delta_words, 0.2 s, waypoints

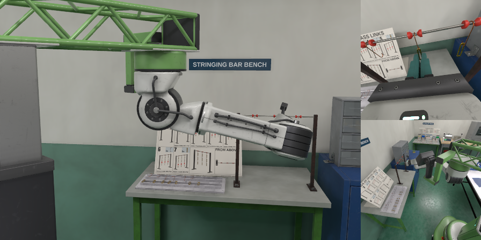R 408 269 1530, 14 25 96, 99 0 -15, 7. Base. Camera 1337, 0 14 99, 100 0 0

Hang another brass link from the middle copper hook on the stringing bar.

R right 0 open 11 B500500500
